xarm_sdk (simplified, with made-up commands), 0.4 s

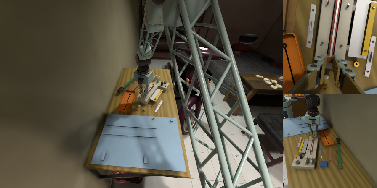R 784 257 89, 6 -3 -100, -42 -91 0, 17. Camera 63 217 760, 73 6 -68, 9 -100 0
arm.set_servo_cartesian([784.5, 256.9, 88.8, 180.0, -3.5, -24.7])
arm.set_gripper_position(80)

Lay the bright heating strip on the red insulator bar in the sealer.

arm.set_servo_cartesian([784.6, 256.9, 87.8, 180.0, -3.5, -24.7])
arm.set_gripper_position(153)
